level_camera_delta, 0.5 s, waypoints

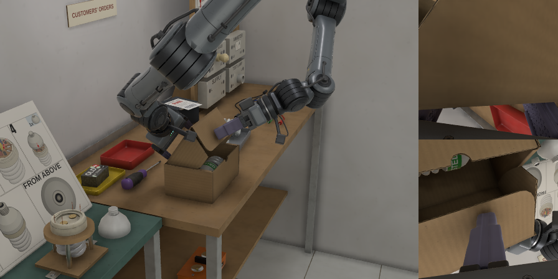R 27 501 1318, -88 47 -5, -4 -19 -98, 0. L -83 540 1354, 28 64 71, -59 70 -40, 85. Base. Camera 661, 0 37 93, 100 0 0

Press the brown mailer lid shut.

R498508500505500512500 L502504498501504505500 B500500500
